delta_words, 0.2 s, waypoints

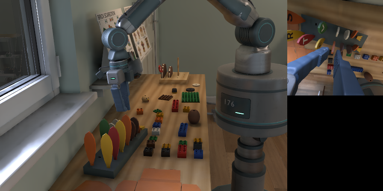R -83 394 1067, 8 100 -3, 33 0 94, 19. Base. Camera 569, -1 31 95, 100 4 0

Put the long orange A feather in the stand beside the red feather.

R right 2 down 22 near 1 B501500500
